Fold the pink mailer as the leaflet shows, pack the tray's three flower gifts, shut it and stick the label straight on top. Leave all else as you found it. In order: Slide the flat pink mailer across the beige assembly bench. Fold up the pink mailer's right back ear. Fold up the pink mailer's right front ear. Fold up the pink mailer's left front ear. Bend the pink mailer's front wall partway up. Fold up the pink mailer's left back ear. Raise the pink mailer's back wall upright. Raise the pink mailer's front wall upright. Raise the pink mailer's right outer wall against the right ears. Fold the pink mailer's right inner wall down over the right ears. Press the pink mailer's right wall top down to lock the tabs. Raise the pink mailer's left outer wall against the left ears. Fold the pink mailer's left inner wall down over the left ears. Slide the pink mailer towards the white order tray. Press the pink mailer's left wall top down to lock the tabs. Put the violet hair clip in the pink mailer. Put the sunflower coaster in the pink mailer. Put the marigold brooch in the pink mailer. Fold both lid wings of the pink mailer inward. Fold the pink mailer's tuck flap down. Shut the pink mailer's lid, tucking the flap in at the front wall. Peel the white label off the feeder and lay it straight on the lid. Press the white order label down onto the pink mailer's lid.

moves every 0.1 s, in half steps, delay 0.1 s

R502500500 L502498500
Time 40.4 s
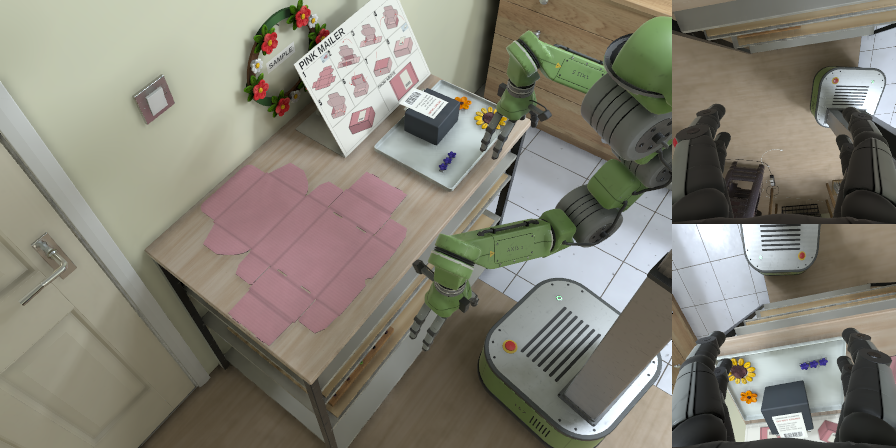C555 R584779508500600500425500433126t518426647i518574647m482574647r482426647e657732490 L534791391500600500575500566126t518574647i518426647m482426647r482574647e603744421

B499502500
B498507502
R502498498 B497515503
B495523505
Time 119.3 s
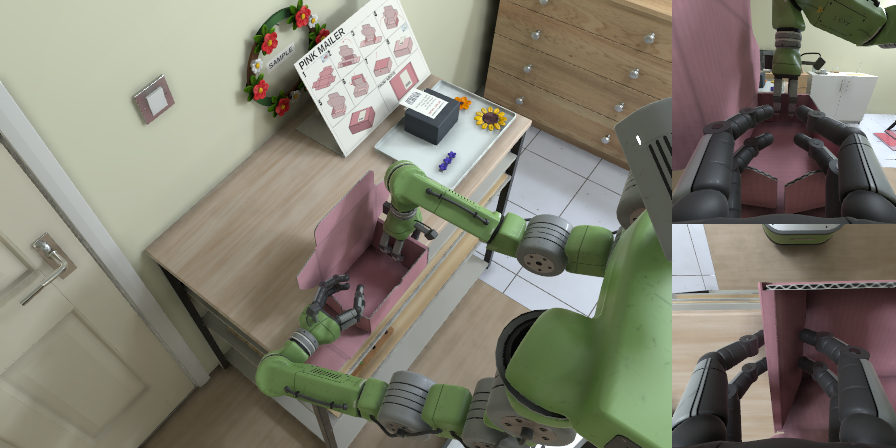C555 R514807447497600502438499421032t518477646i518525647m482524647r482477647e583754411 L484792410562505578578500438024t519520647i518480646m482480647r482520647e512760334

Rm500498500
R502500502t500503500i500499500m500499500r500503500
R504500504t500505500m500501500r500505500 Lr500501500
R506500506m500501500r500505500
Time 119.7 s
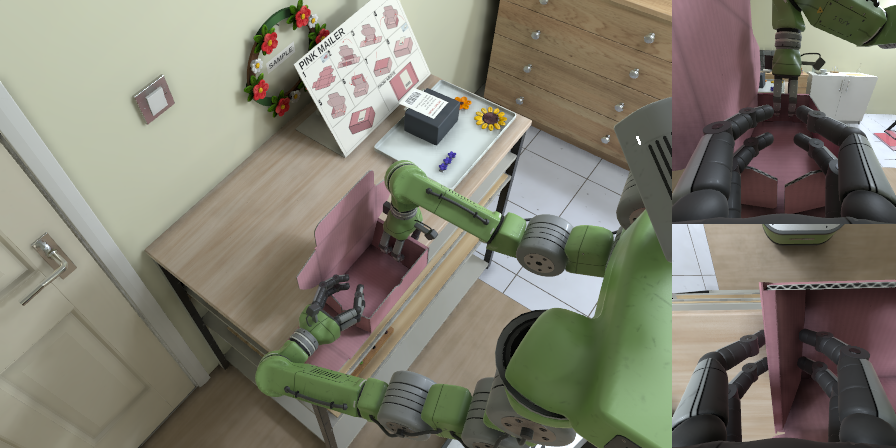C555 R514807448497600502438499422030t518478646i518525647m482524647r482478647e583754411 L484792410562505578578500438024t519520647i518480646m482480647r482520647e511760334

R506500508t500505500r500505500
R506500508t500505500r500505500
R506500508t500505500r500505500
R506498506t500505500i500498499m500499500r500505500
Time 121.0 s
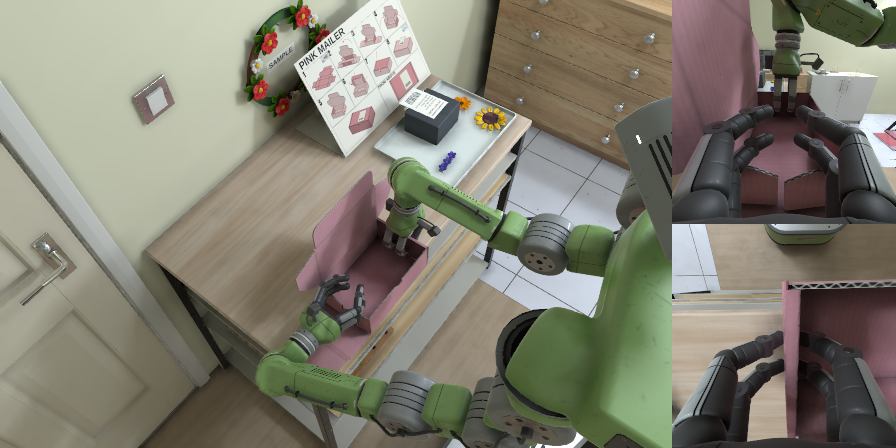C555 R515807450497600502438500422003t518496643i518514643m482514643r482496643e584754411 L484792411562505578578500438024t519520647i518480646m482480647r482520647e512760334

R502496498 Lm500499500
hold
hold
Rt500521487i500468482m500469483r500532478
R500502498t500511494i500484493m500484493r500517491
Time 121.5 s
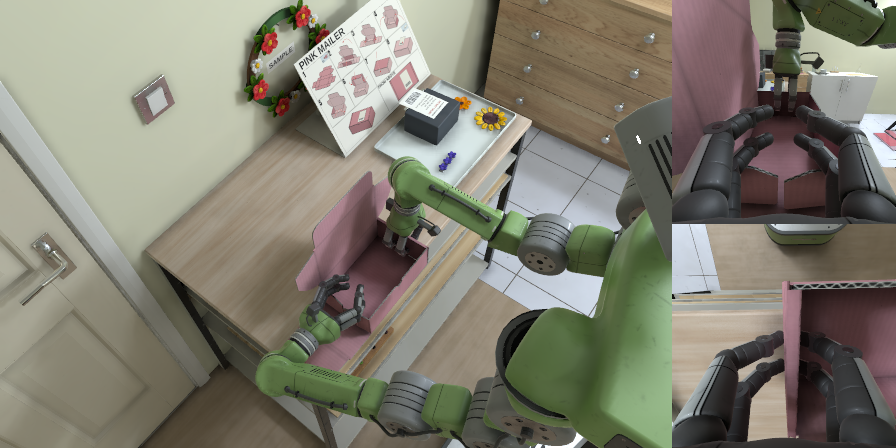C555 R516806450497600502438500422003t518496643i518514644m482514643r482496643e584754411 L484792411562505578578500438024t519520647i518480646m482480647r482520647e512760334

Rt500499500i500499500m500499500r500501500
R498502496i500501500m500501500r500499500
Rt500499500i500501500m500501500
R498502496t500499499i500502500m500502500r500500499
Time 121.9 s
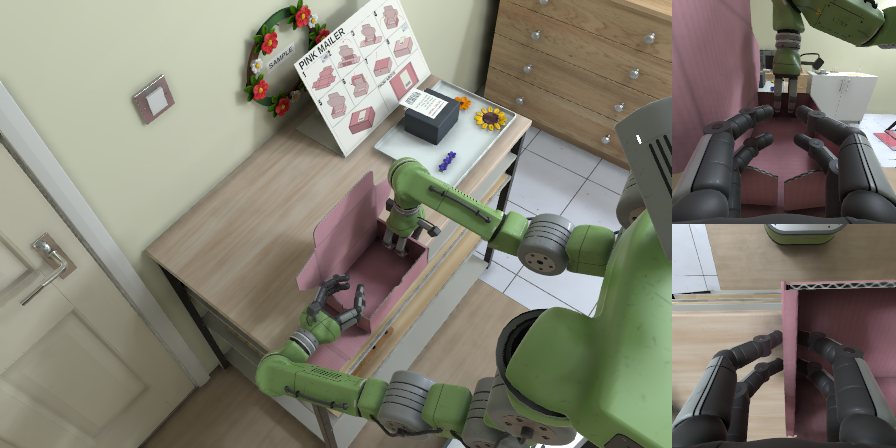C555 R515807450497600502438500422007t518493644i518516644m482516644r482493644e584754411 L484792411562505578578500438024t519520647i518480646m482480647r482520647e512760334

R498502496t500498499i500503500m500503500r500499499
Rt500486501i500511501m500511501r500486501
R498494496t500476502i500517502m500517502r500476502
R498466498t500478502i500515502m500515502r500476502
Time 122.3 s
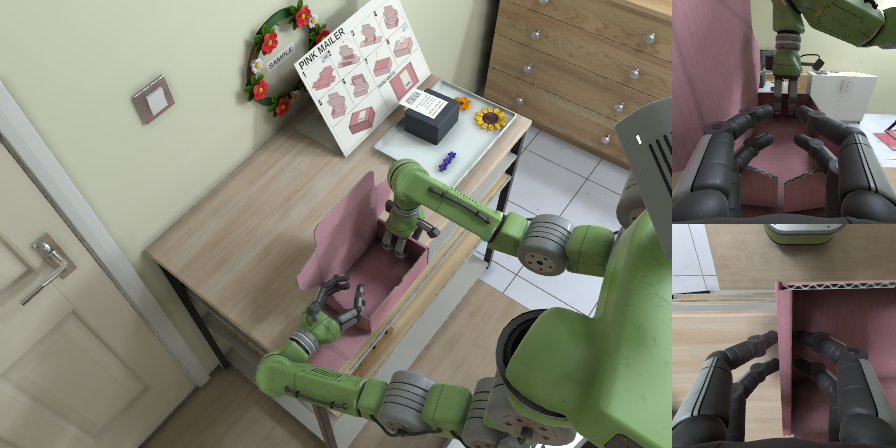C555 R515807449497600502438500422023t518483644i518522645m482522645r482485645e584754411 L484792411562505578578500438024t519520647i518480646m482480647r482520647e512760334

R500436500t500489501i500508501m500509501r500487501
R502422502t500498501i500502501m500502501 Lr500501499
R506428508500500498500i500499500m500499500
R520454529r500501500
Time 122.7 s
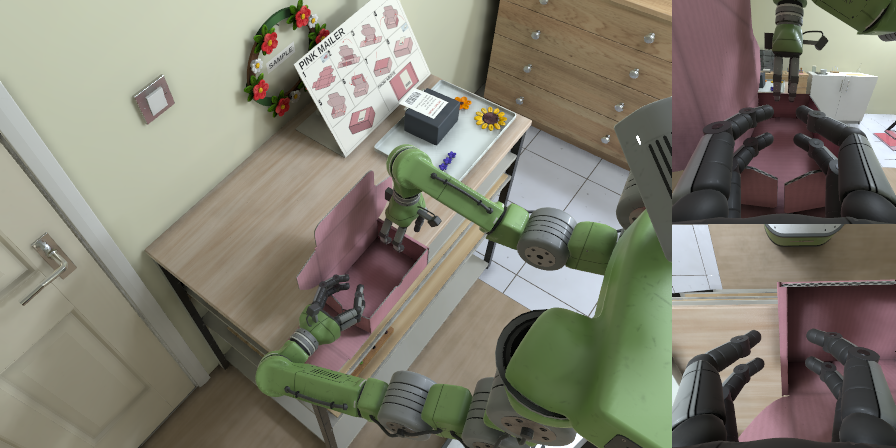C555 R515794449497600502438500422050t518468646i518533647m482534646r482467646e583749411 L484792410562505578578500438024t519520647i518480646m482480647r482520646e512760334

R530482544498500496500
R522508533m500499500 Lr500502501
R509524514
R502528502
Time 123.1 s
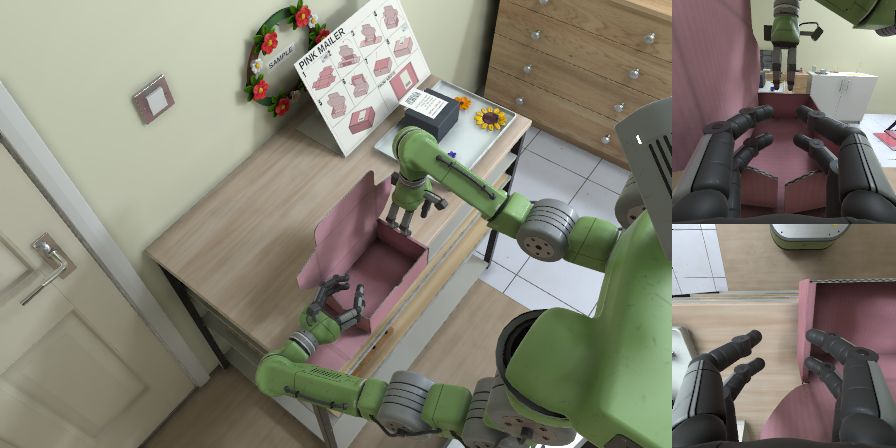C555 R519791456499600501438500421048t518468647i518532646m482532646r482468646e583746414 L484792411562505578578500438024t519520647i518480646m482480647r482520646e511760334

R500524498 Lr500501501
R502528498 Lm500500501
R502534498m500502501
Ri500504503m500504502 Lm500501500
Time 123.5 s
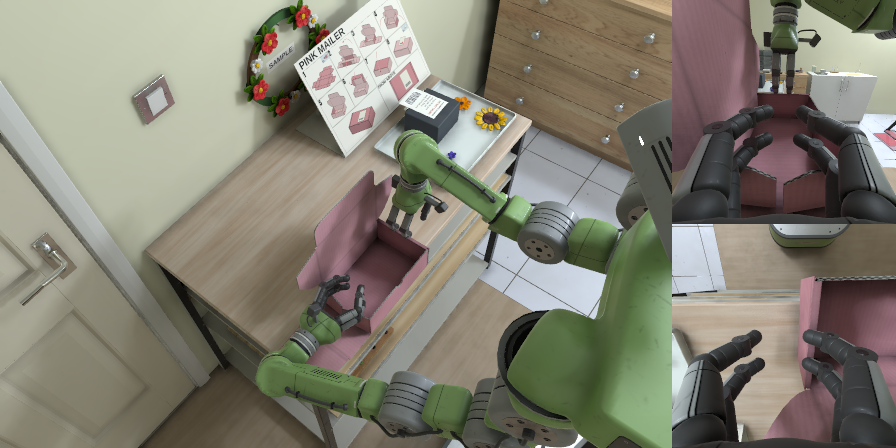C555 R519794456497600501438499421044t518468647i518528644m482529645r482468646e584748414 L485792410562505578578500438024t519520647i518480646m482478647r482519647e511760334

Ri500506504m500505503
R504516498i500508504m500506503 Lm500503499
R504502498i500510503m500507503 Lr500503500
R502500496i500510503m500507503
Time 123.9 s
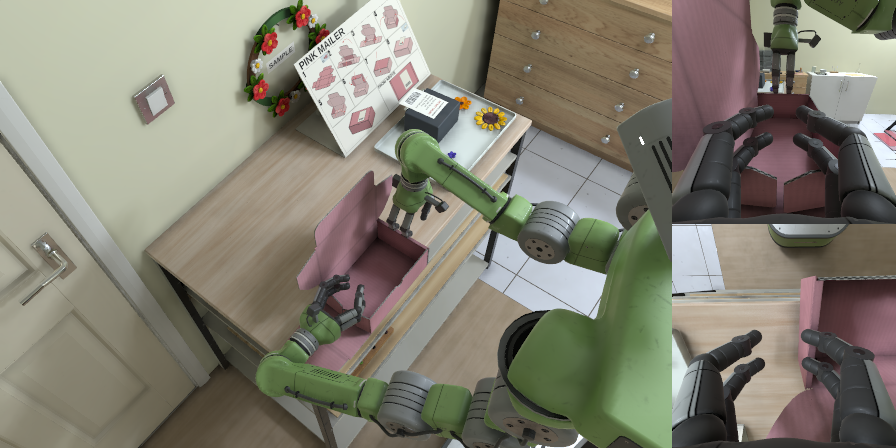C555 R519794456497600500438498422044t518468647i518528646m482530646r482468646e584748415 L484792411562505578578500438024t519520647i518480646m482480647r482520647e511760335

Ri500510502
Rm500506502
Ri500509501
R497502490t500503500i500499500m500498500r500502500 Lt500503500i500497500m500496500r500504501
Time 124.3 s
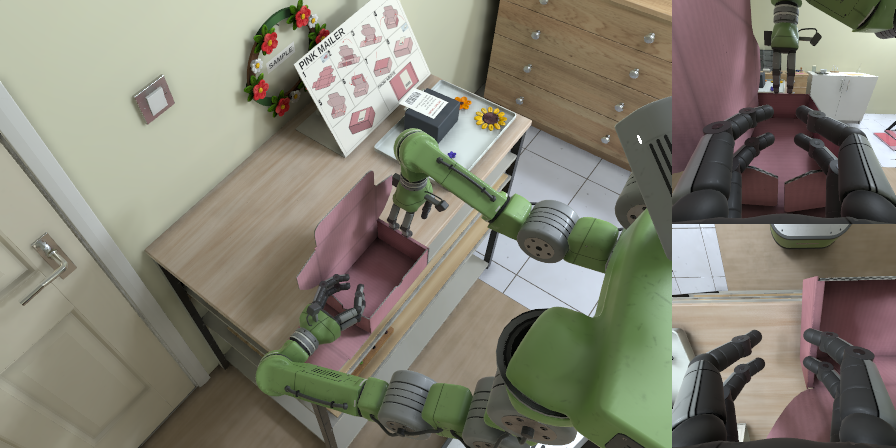C555 R520793457498600501438500422046t518468647i518530647m482531647r482468646e584748415 L484792411562505578578500438024t519520647i518480646m482481647r482521647e511760334

R489484483t500505500i500494499m500494499r500504500 Lt500508500i500492500m500490500r500510500
R478468469t500505500i500494499m500493499r500504500 Li500492500m500488500r500512500
R461474452500500498500t500505500r500504500 Lm500489500r500511500
R449494437t500505500i500497500r500504501 Lm500490500r500510500
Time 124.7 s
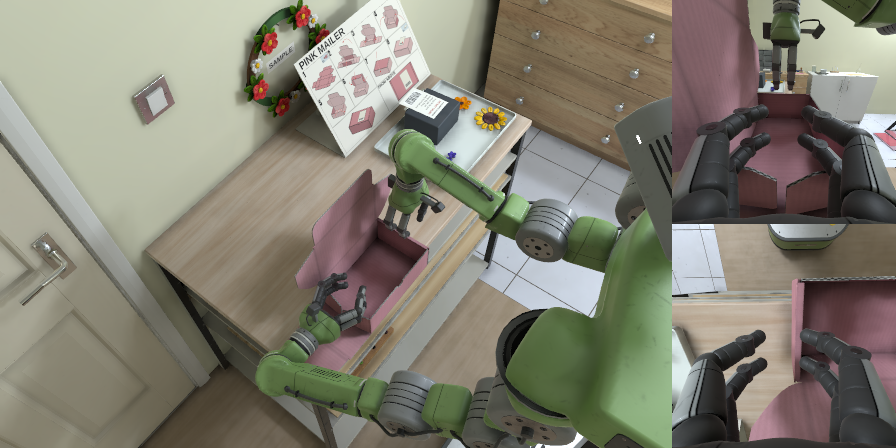C555 R516789452499600501438500422036t518473647i518525647m482525647r482472646e582745414 L484792411562505578578500438038t519527647i518473647m482475646r482526646e512760334

R440504429r500504500
R444510433498500500500t500501500m500498500r500501500 Lm500494500
R459538450t500504499i500493498m500492498r500506498 L510512501
R476570471498500500500t500500501i500499500m500499500r500502500 L512512505r500503500
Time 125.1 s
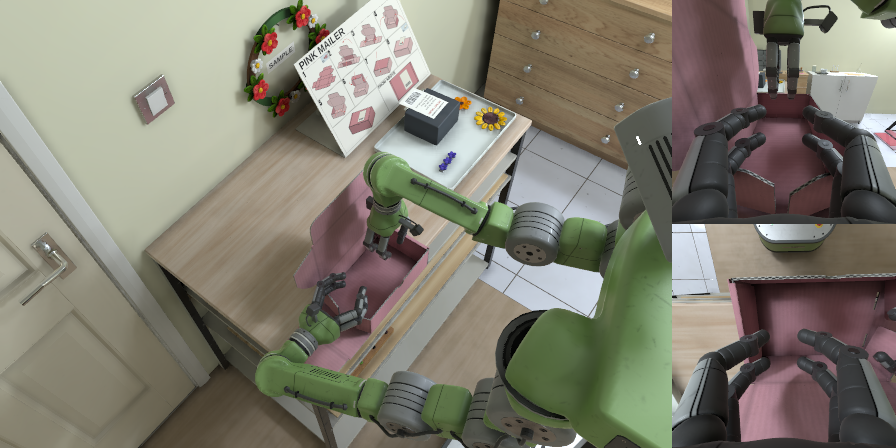C555 R504791437500600501438500422030t518477646i518523647m482523647r482475646e575743410 L484792410562505578579500438040t519528647i518472647m482470646r482531646e512760334

R491588488t500499500i500501500 L515512509m500497500
R500590500t500498500m500504501 L515508509r500502500
R504576502 L512490503502502498500m500498500r500501500
R504552502m500501500 L503472490502502504500m500499501
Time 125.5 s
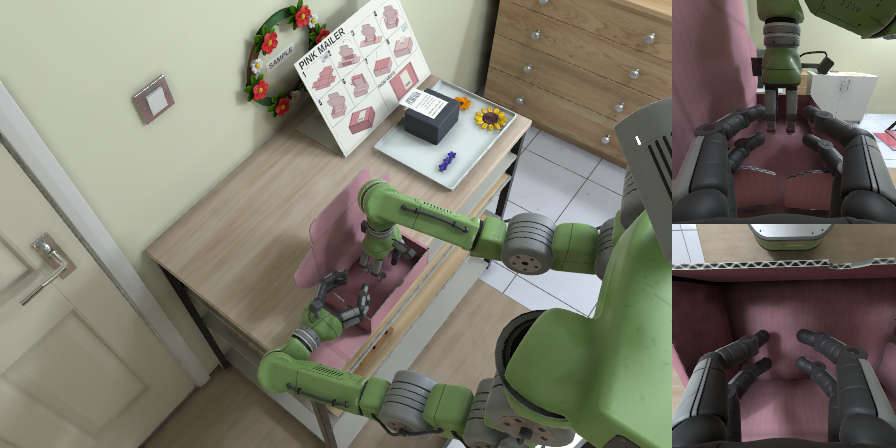C555 R502809435501600500438500422029t518477646i518522646m482522646r482477646e574750409 L486792412562505578578500438040t519528647i518472647m482469646r482531646e513760335

R504524500 L483466449507504528500m500501501r500499501
L467476408511508550500m500503500r500497500
Rt500501500i500497500m500497500r500502500 L456484390509512562500m500504500r500496500
Rt500505499i500492498m500492498r500508498 L454490390509516566500
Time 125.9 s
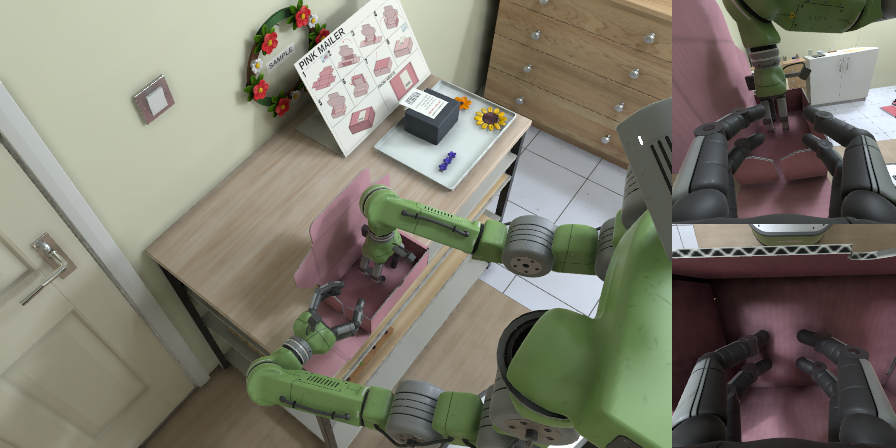C555 R501812435499600500438500422029t519477646i518522646m482522646r482477646e574752409 L481786398562517576573523435040t519528647i518472647m482470647r482530647e514759330

R506520500t500509498i500487496m500487496r500513496e502516500 L463504404514522573500e489466475
Rt500510497i500487496m500487496r500513496e502518500 L476522419516526579500e501470480
Rt500508499i500494498m500494498r500507498 L482532431516532581500e511484483
Rt500497503i500512504m500512504r500489504 L487538437514536581500e519500487
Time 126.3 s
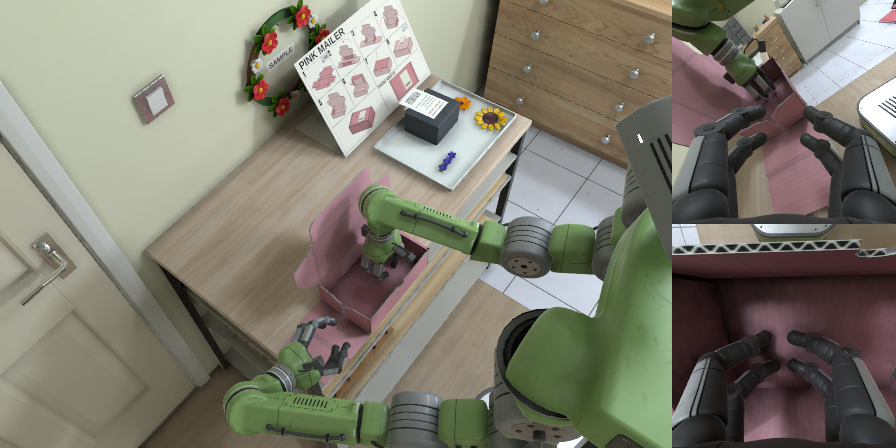C555 R502812436501600501438501422014t519480644i518510642m482510642r482489642e574753409 L474789378557543570538562431040t519528647i518472647m482472647r482528647e514754324

L487540437512540579500e523508489
Rt499495503e506508500 L487542439510544574500e525520489
Rm500507502r500494502 L490530460507532550500
Rt499497502i500505501m500506501r500495501
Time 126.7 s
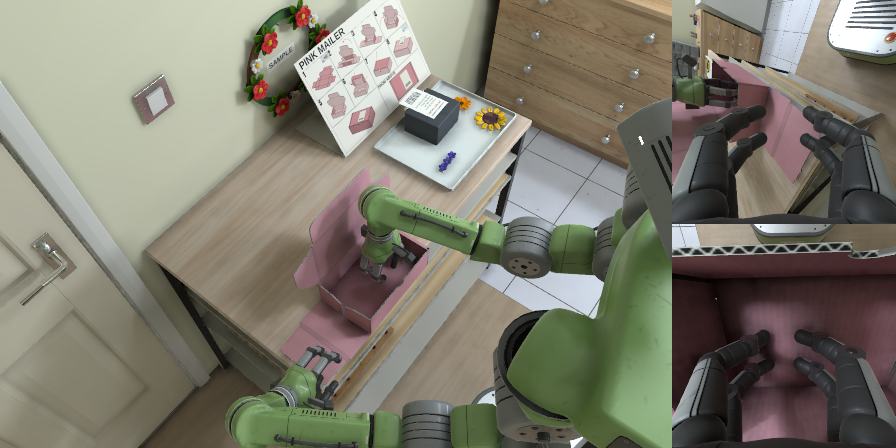C555 R501812435500600501438501422026t519477646i518520646m482519646r482480646e574753409 L471798364545566561478574436040t519528647i518472647m482472647r482528647e519756321

Ri500505502m500506502r500495501
Ri500505502m500506502r500495501
R500500502500500500500i500505502m500506502r500495501 L500500502500500500500
hold
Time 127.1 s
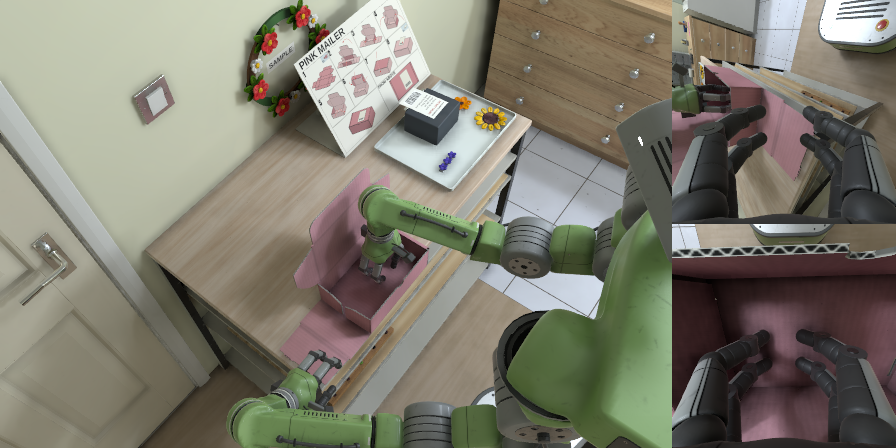C555 R502811435501600501438501422028t518477647i518522646m482522646r482477646e574753409 L470799364544567560474573437040t519528647i518472647m482472647r482528647e519757321

Ri500504501m500505501r500499500
Rt500501499i500502500r500502500
R506504500t501501499
R508510498t501501499r500502500 L503510490501508512500
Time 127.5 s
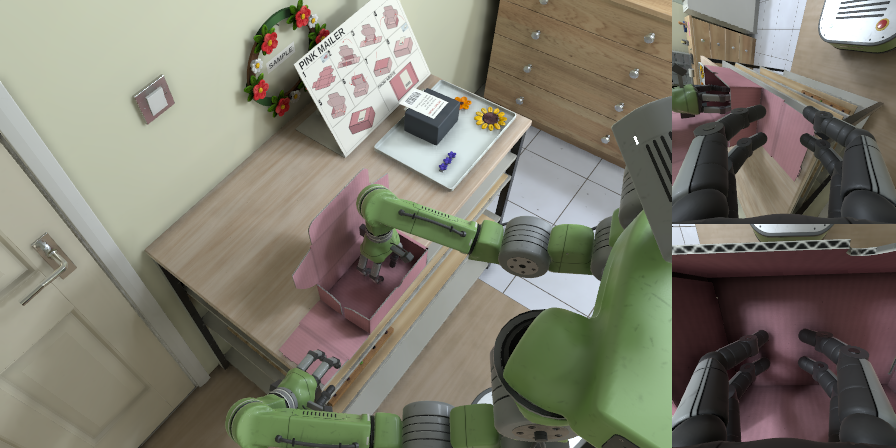C555 R501811435500600501438501422033t518476647i518525647m482525647r482475647e574752409 L470799364544567560474573437040t519528647i518472647m482472647r482528647e519757321

R514520497498500500500m500501500 L499530474502522532500e514518497
R516526497498500500500i500500501 L495552474502522534500
Rr500501500 L492568494501512518500
Rm500499500 L492558506500504506500
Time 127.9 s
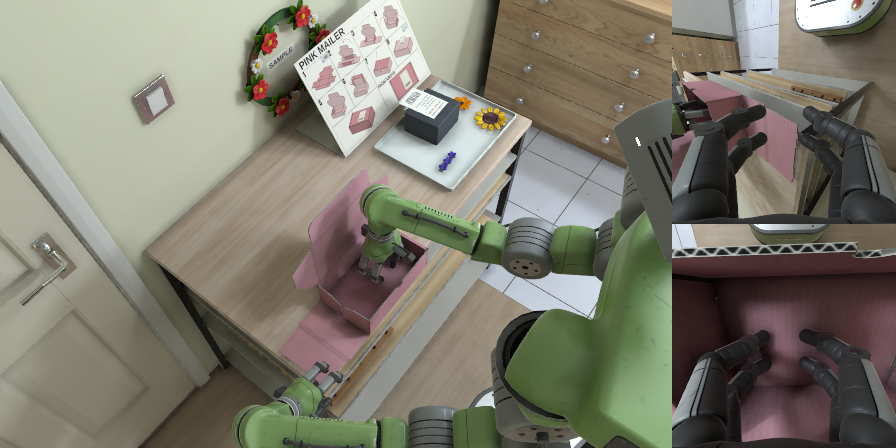C555 R501811435498600501438499422032t518477646i518525646m482526647r482477646e575753409 L469808360538574556453568443040t519528647i518472647m482472647r482528647e522761320

L496530506
Ri500498500
Rm500498500 L502498502
Ri500498501
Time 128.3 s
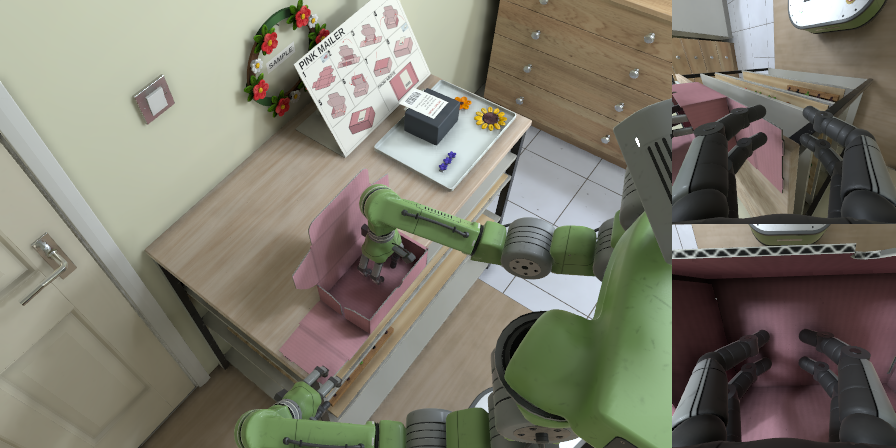C555 R501811435499600500438500422032t518477646i518525646m482525647r482477646e575753409 L468814361538574556452567443040t519528647i518472647m482472647r482528647e521766321

Rt500500501m500497500
Ri500497501
Rm500497500 L502498500
hold
Ri500496501m500498501
Rm500499501 L502498502
R514526497m500499500
L504498504
Rt500501500i500496500 L515500515
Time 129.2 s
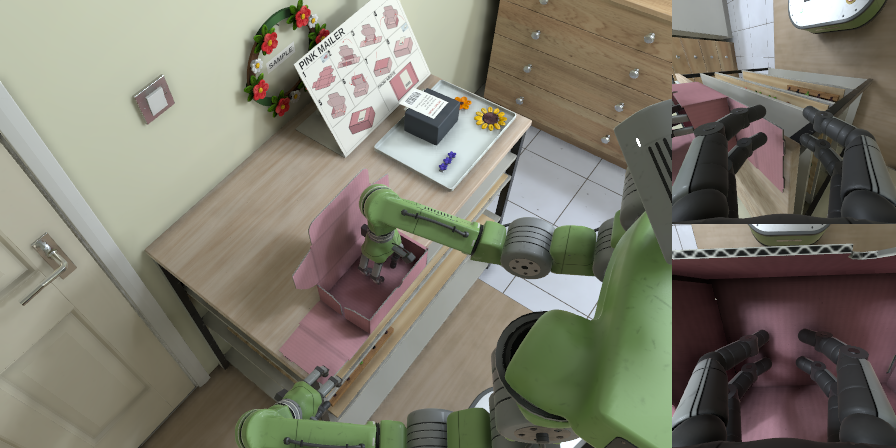C555 R501811435499600500438499422031t518476647i518524647m482522647r482477647e574753409 L468813361538574556452567443040t519528647i518472647m482472647r482528647e521766320

L528500529
L534498538
Rt500502500m500501499 L532494538
L519470525498500498500
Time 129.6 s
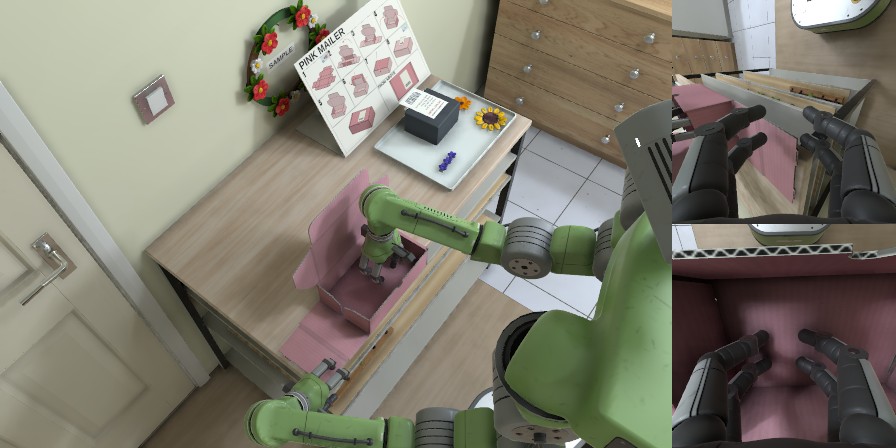C555 R501811435499600500438499422031t518476647i518524647m482522647r482477647e574753409 L473813366538574555452567443040t519528647i518472647m482472647r482528647e526767322

Rm500501500 L505446512496502496500
Ri500495500 L495436512496502494500
L493434520496504492500
Rr500500501 L497436526493504490500
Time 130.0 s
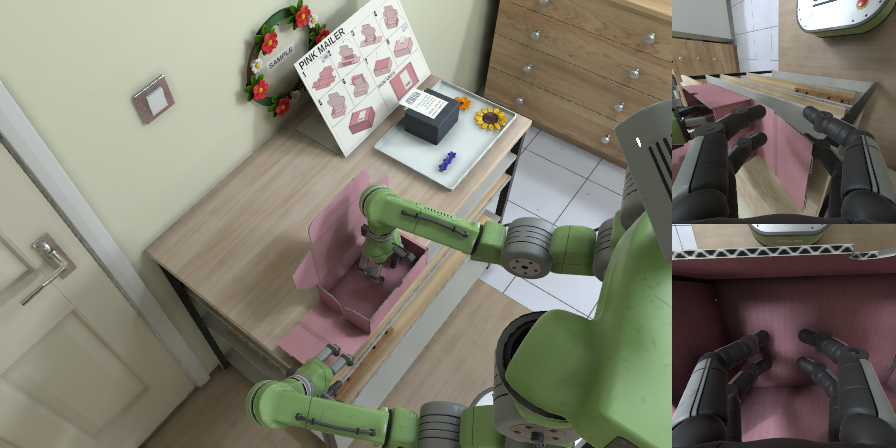C555 R501811435499600500438499422031t518477647i518524647m482523646r482477646e574753409 L475804370540575553453566442040t519528647i518472647m482472647r482528647e525762323

L502438530494504492500
L512440533496504492500
L520444535496504492500r500498499
L526448537r500497499
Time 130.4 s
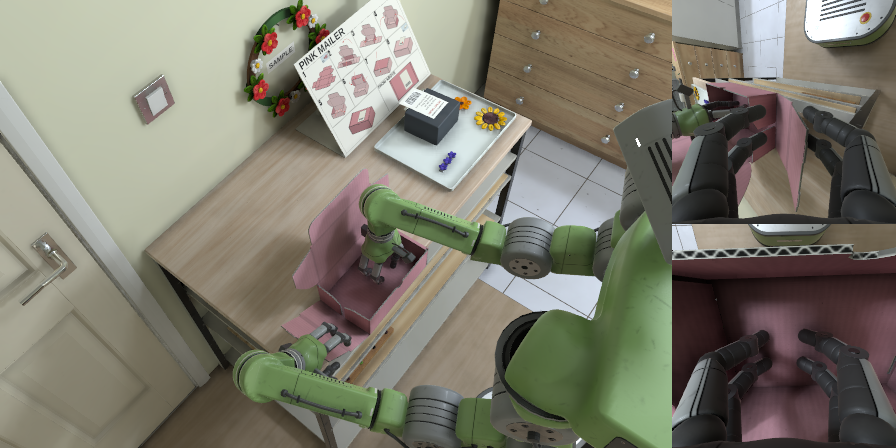C555 R501811435499600500438500422031t518477647i518524647m482523647r482477647e574753409 L475790376546574549456567440040t519528647i518472647m482472647r482530647e521751326

Ri500494500 L530454540498502496500
Rt501502501e508512498 L532458544e515456511
L536464546r500497500
L539470548r500496500
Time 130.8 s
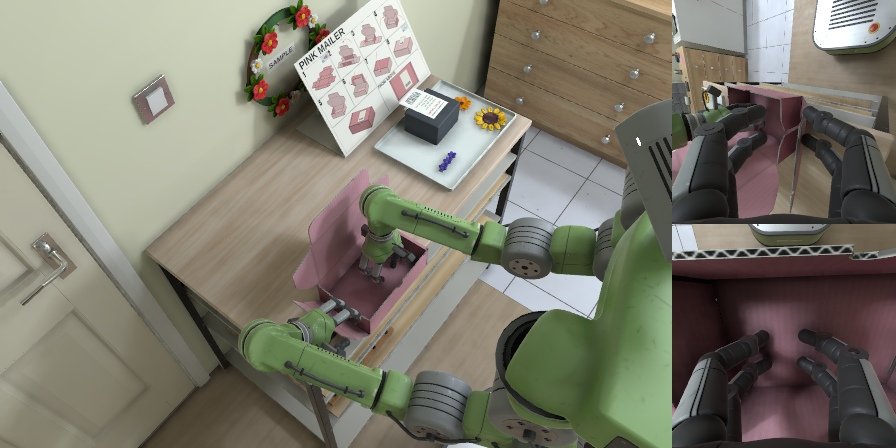C555 R501811435499600500438500422031t518477647i518524647m482523647r482477647e574753409 L481780384549574546457567439040t519528647i518472647m482472647r482529647e523742329

Rt501502500i500494499r500499500 L541478550e517512511
Re510508497 L541486554e515522511
L543496554
L541504554r500498499
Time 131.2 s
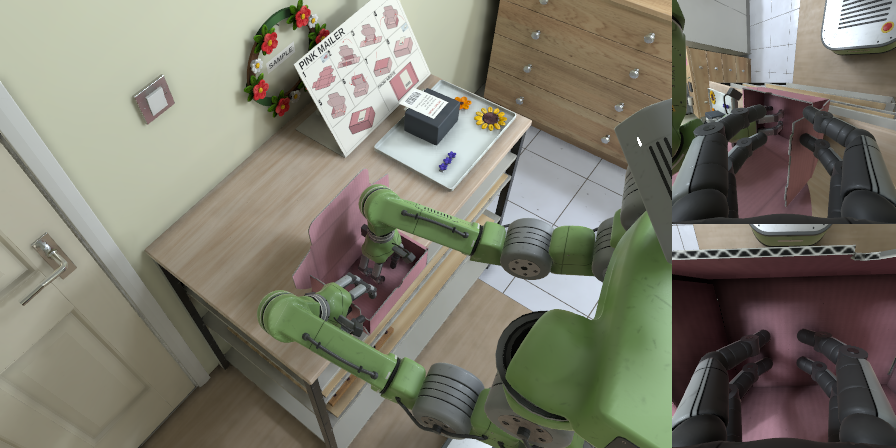C555 R501811435499600501438500422028t518478647i518522646m482523647r482478646e574753409 L490775395549574546457566439040t519528647i518472647m482472647r482527647e527743331

Rr500498501 L541514550
Ri500499500r500497501 L536528546
L530540538r500498500
Rt501500500i500501500 L519528523
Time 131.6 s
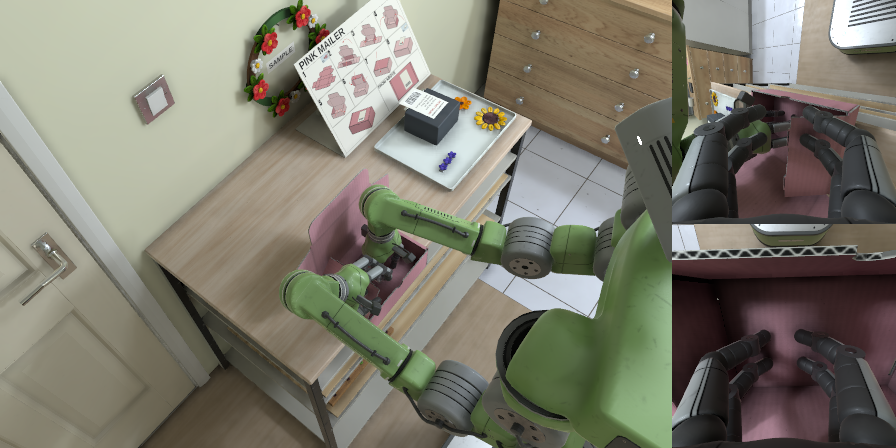C555 R501811435499600501438500422025t519478647i518520646m482523646r482478646e574753409 L498778405549574546457566439040t519528647i518472647m482472647r482527646e529747333

hold
Ri500502501r500496501
Rt500499501 Lr500501501
Ri500503501 Lr500502501
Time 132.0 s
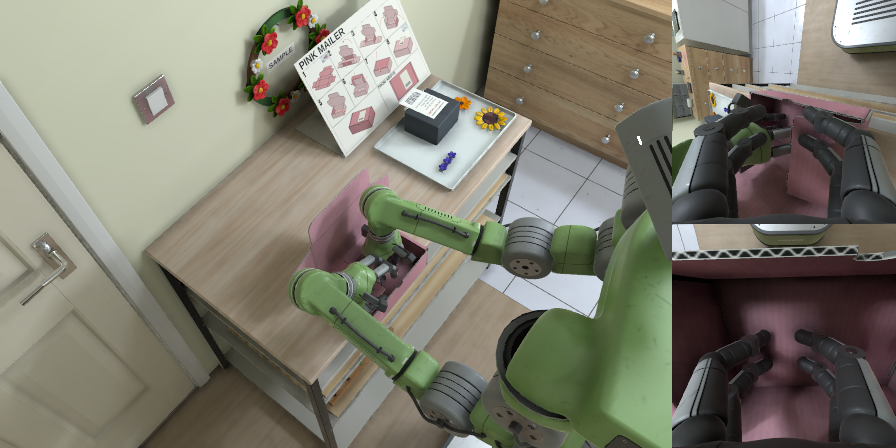C555 R501811435499600501438500421025t519478646i518520646m482523646r482478646e575753409 L501782408549574546457567439040t519528647i518472647m482472647r482525646e530749334

Ri500504501r500496501 L498498498t500497500i500503500m500503500r500498501
L479488479502500500500t500495500i500505500m500505500
Rt500498501i500505501r500495501 L460476458504500500500t500498500i500502500m500502500r500500501
Ri500505502 L449474447504498500500t500493498i500510497m500511497r500491497
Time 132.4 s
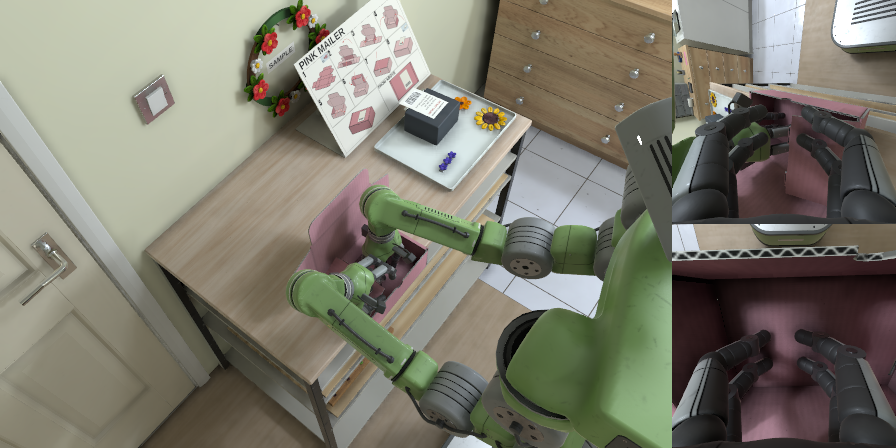C555 R501811435499600501438500422026t519478646i518520646m482523646r482478646e575753409 L499780406549573547457567440035t519526647i518474647m482474647r482523646e530749333

Ri500506502m500499501 L445478445506498498500t500486496i500520494m500520493r500480493
L437490441510498499500t500485495i500522492m500523492r500478491
Rt500497502i500507502r500495502 L429504436512496501500t500504502i500494503m500493503r500509503
L424516434514496501500i500486505m500485505
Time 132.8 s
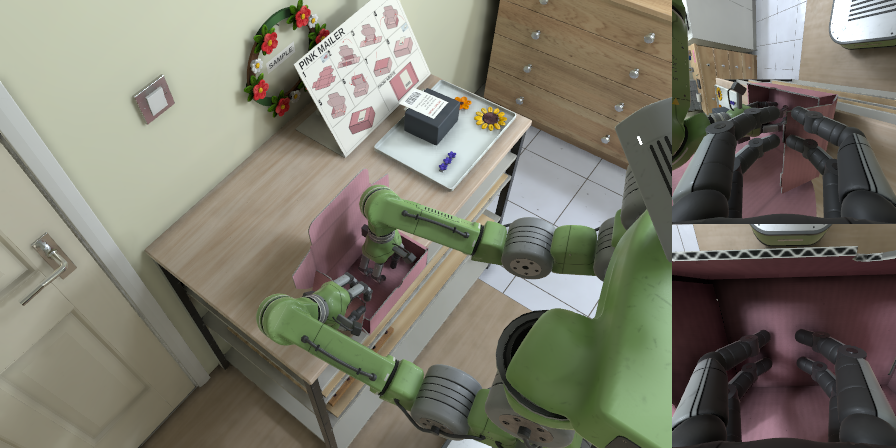C555 R501811435499600501438500422026t518478646i518520646m482523646r482477646e575753409 L486776394549570552458571443005t519513643i518491642m482492641r482507641e525744330

Ri500508502 L421522436514496501500r500516505
L421530448512498497500t500504501r500506501e437494487
L428542462510498493500e431494492
Ri500507502 L453568486
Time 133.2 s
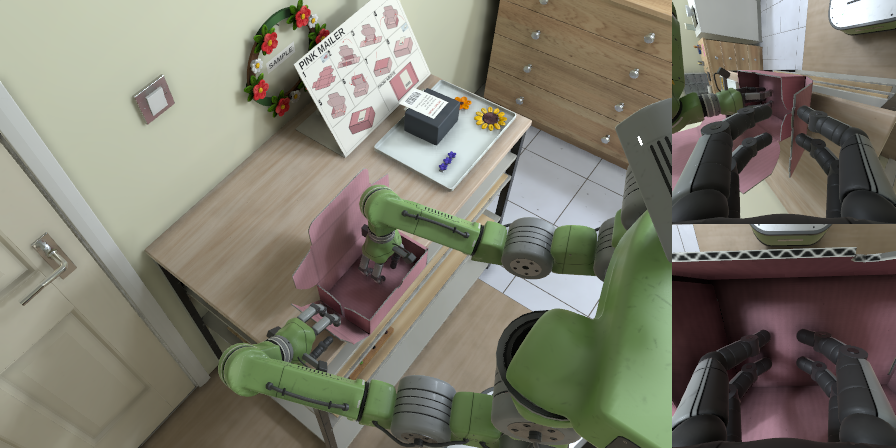C555 R501811435499600501438500422028t518478647i518522646m482523647r482477647e575753409 L469781381548564560460577450028t519522647i518478646m482478646r482523647e514743327

Rm500500501 L483586511
Rt500497501 L508568534500500502500
Rm500501500 L524536545
Rt500496501 L535504548
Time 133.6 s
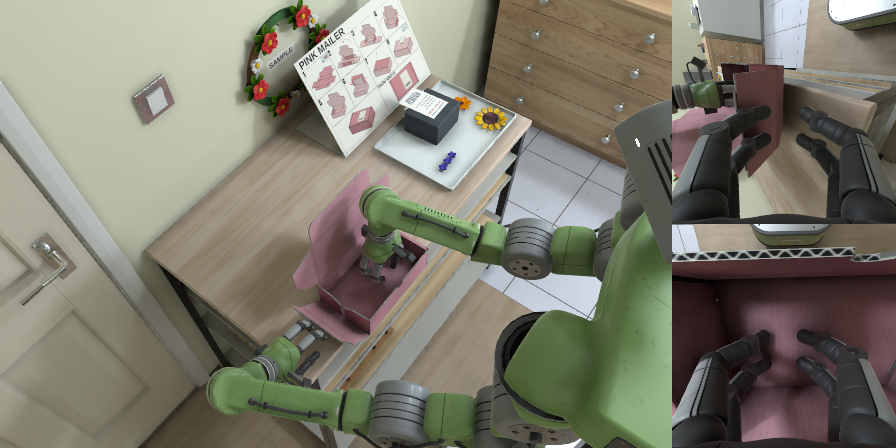C555 R501811435499600501438500422029t518478647i518522646m482522647r482477647e575753409 L463796381550561562462579452029t519523647i518478646m482477646r482523646e507749327

Ri500507502 L537482548
Ri500507502r500496501 L539476550
L541478552
L541486552
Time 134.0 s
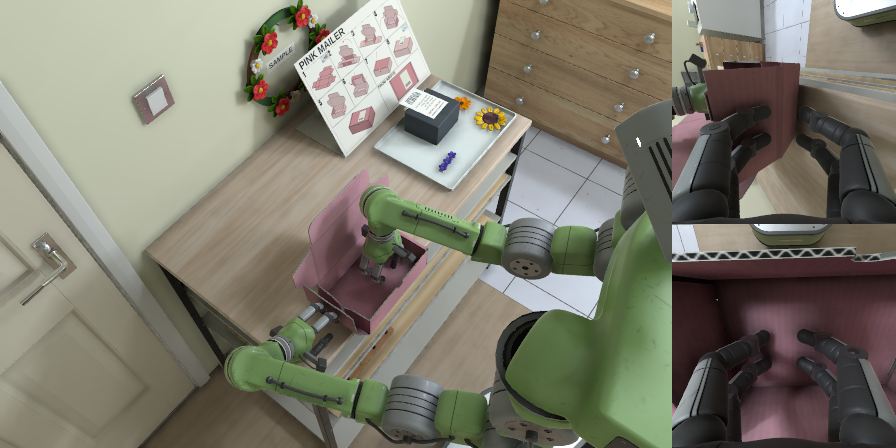C555 R501811435499600501438500422029t518478646i518523646m482523647r482477647e575753409 L471794392549562562462579452029t519523647i518478646m482477646r482523646e513751330

Ri500508502 L539494550498500502500
L532502540491498511500i500499500
Rm500502501 L526506531483496521500
L519506521471498528500
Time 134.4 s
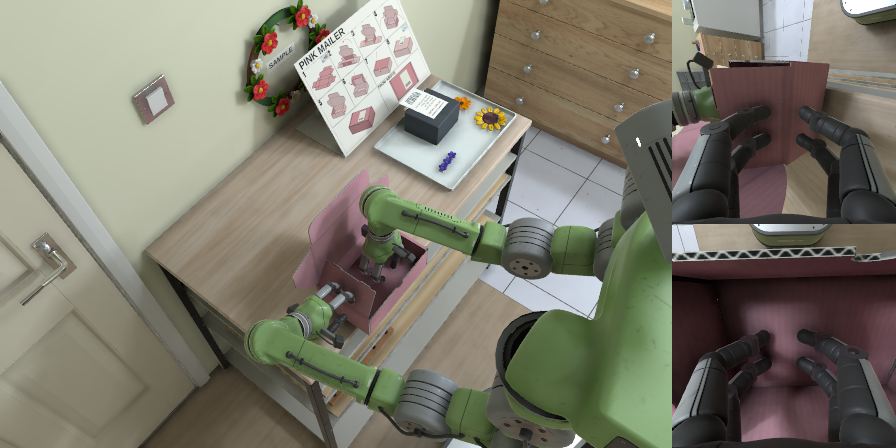C555 R501811435499600501438500422029t518478646i518523646m482523646r482477646e575753409 L478792402546565560459576449029t519523647i518478646m482477646r482523646e519753332

L513506515462500532500i500497501
Rt500495502 L511508511458500532500i500496502
L511512511458498532500i500495502
Ri500508503 L509514512458498534500i500495502
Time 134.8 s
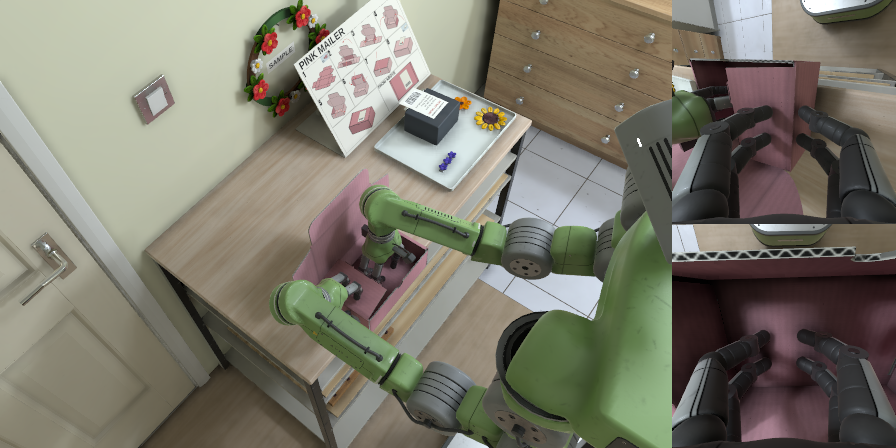C555 R501811435499600501438500422029t518478646i518523646m482523647r482477646e575753409 L481794404529587541445550433028t519523647i518479645m482477646r482523646e525752336

Rr500497502e508508498 L507518510458498534500e516506533
L506524508462498530500
L506532506467500526500
L502542502479500517500i500500501
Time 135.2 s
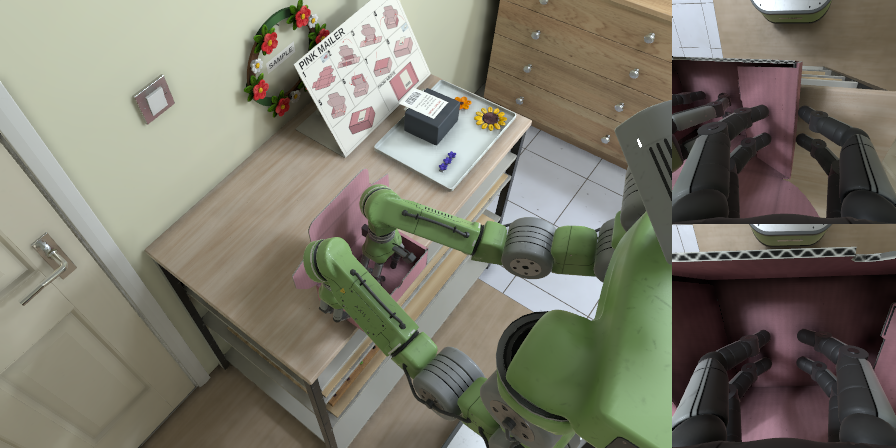C555 R501811435499600501438500422029t518478647i518523647m482523647r482477647e575753409 L482798406506599513439514422032t519523647i518475647m482477646r482523646e529753342

Ri500508502m500502500 L500546500488500509500
L500532500i500502500
Rt501493501 Lm500501501
Li500503500
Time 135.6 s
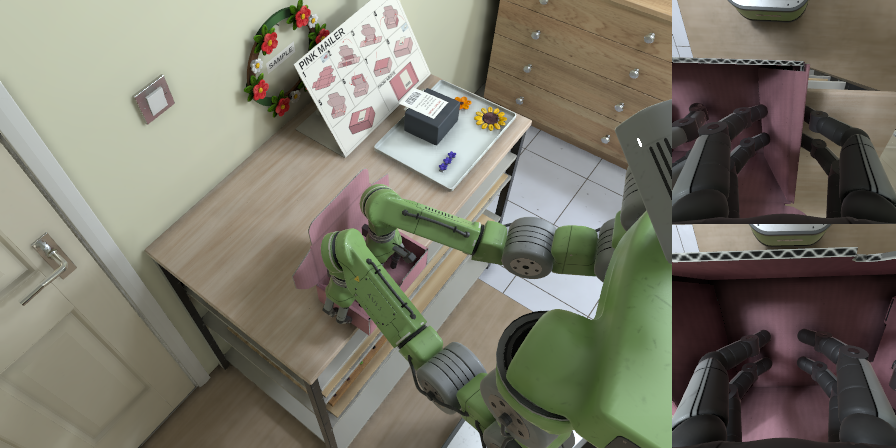C555 R502811435499600501438500422029t518478647i518523647m482524647r482477647e575753409 L482805406497600502438500422033t519523647i518474648m482476646r482523646e530755345

Rr500496501 Li500503499m500502500
Li500503499m500502500
Rt500495502 Lt500497500i500503499r500498500
Rt500496502m500500501 L498500496t500495500m500501500r500495500
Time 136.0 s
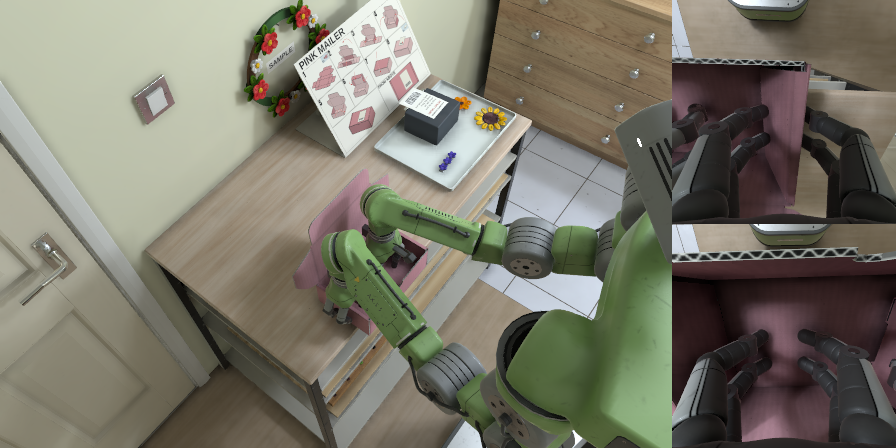C555 R502811435499600501438500422031t519476646i518523646m482524647r482477646e575753409 L482806406497600503438500422032t519523647i518475647m482476647r482523646e530755345

R510518497 L496500492t500495500i500502499
R510484495 L494500492t500501499r500495500
R508444494 L496500494t500502500r500495500
R500410496t499502500i500499500m500499499r500501500 L498500492i500501500r500498500
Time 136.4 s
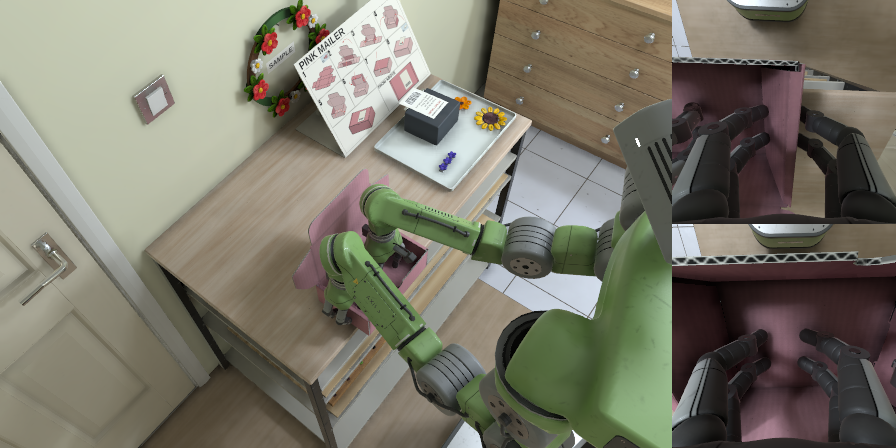C555 R502811435500600500438500422039t519473648i518528648m482524647r482475647e575753409 L481806405497600502438500422028t519519647i518475647m482476647r482519647e530755344

R504404498t499504499i500494499r500503499 L500500492t500487496i500518494m500519493r500484493
R517420519i500493498 L500500494t500475489i500534485m500535484r500468483
R530442544500500500500t500502499 L498498498t500469483i500543475m500544474r500458473
R537460564 L486498509i500538477m500539476
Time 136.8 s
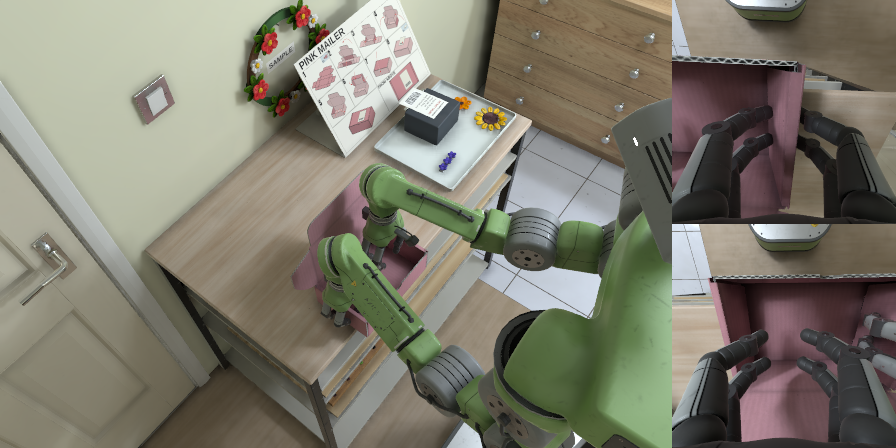C555 R503792436499600500438500422033t518476647i518525648m482523647r482476647e575745409 L480806404497600502438500422017t519515645i518482645m482482645r482515645e530756343

R544474574500500500500 L475500519t500476486i500533480m500534479r500464476
R546478578502502502500 L467498524t500480489i500528484m500530482r500469480
R544480572 L469498522500502500500
R528486543 L483498511
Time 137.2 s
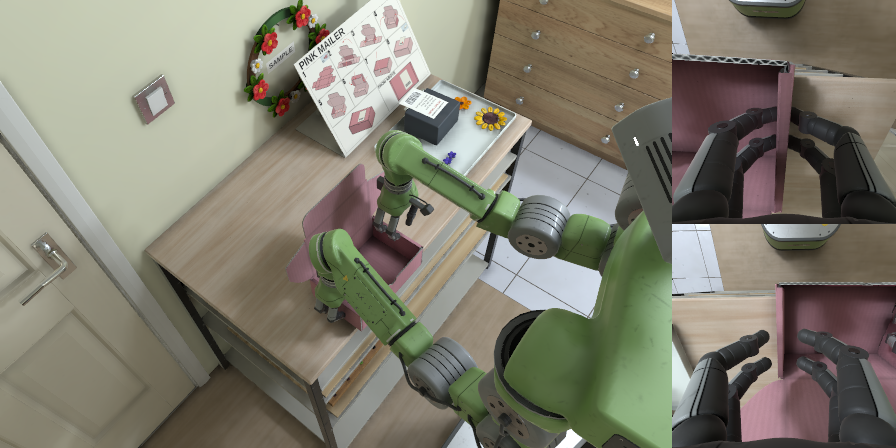C555 R512785451498600501437499422031t518477647i518523647m482523646r482477647e579742414 L475806407498600502438500422003t519509642i518490642m482489643r482508643e526754347

R511494511 Li500528483r500469479
R502498498
hold
hold
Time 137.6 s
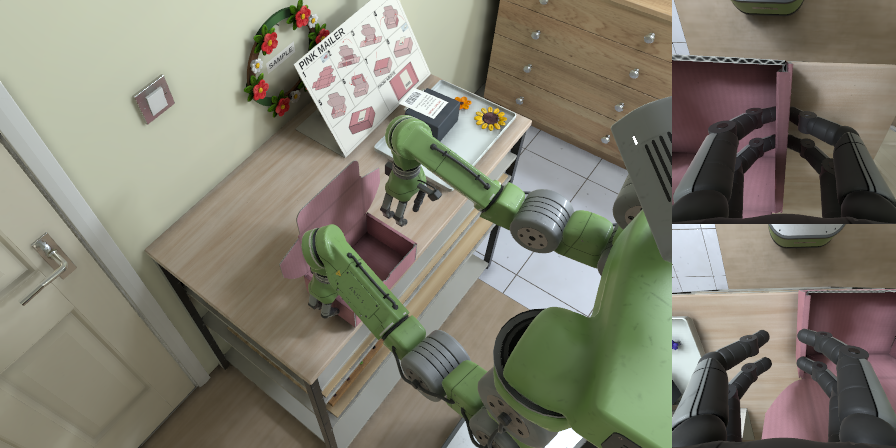C555 R516784457498600501437500422031t518477647i518523647m482523646r482477647e580741416 L472806409498600502437500422003t519508643i518489642m482489643r482508643e524753349

hold
R502500498
L502500498
R502500498
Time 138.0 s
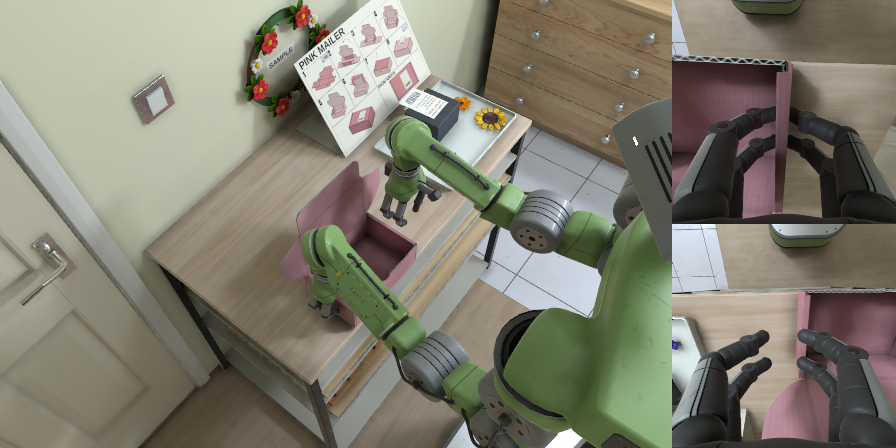C555 R516784457498600501437500422031t518477647i518523647m482523646r482477647e580741416 L472806409498600502437500422003t519508643i518489642m482489643r482508643e524753349

hold
hold
hold
B502497500
B507487500
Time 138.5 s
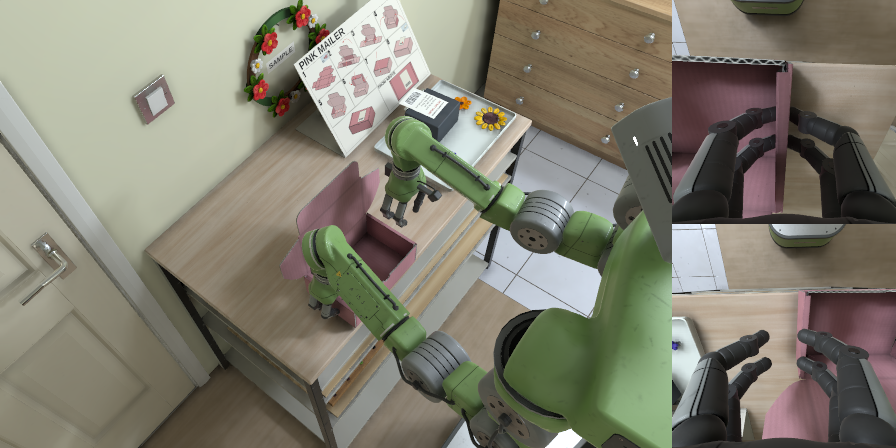C555 R516784457498600501437500422031t518477647i518523647m482523646r482477647e580741416 L472806409498600502437500422003t519508643i518489642m482489643r482508643e524753349

B515474500
B522463500
B527455500
B529451500
